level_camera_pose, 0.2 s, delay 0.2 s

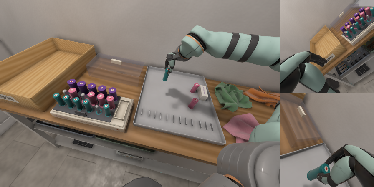R 164 304 447, 1 100 0, -16 0 99, 11, tips 13 24 104, 13 56 105, 6 37 53. L -538 204 25, 0 100 0, -6 0 -100, 81, tips 13 10 103, 18 -89 104, 3 -90 105. Base. Head -27 37. Camera 1299, 7 73 68, 100 -9 0
R541576362501600500484500599011t500500500i500500500m500500500 L365551256500600500494500400081t500500500i500500500m500500500 B500500500 E500500

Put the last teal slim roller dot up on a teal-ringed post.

R517576355500600500472500596000t501509498i502491498
